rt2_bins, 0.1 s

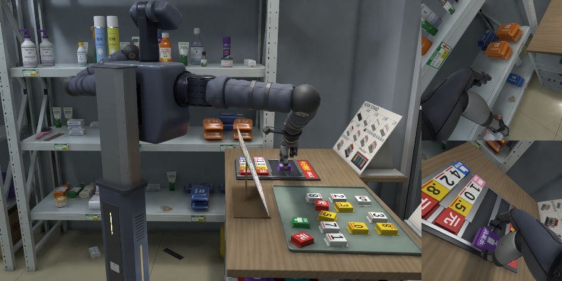R 475 -348 64, 0 -1 -100, 86 50 0, 38, tips 15 19 124, 24 72 125, 6 73 125, -10 43 56, -22 42 51. L 384 325 328, 0 0 -100, -100 0 0, 96, tips 15 12 123, 21 -106 124, 4 -106 125, -12 -107 122, -28 -104 102. Base. Camera -928 -967 571, 79 56 -26, 58 -81 0

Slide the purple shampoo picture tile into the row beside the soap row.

0 128 133 126 127 127 133 193 128 128 128 128 128 128 128 128 128 128 128 128 128 128 128 128 128 128 128 128 128 0 128 128 128 128 128 128 128 128 128 128 128 128 128 128 128 128 128 128
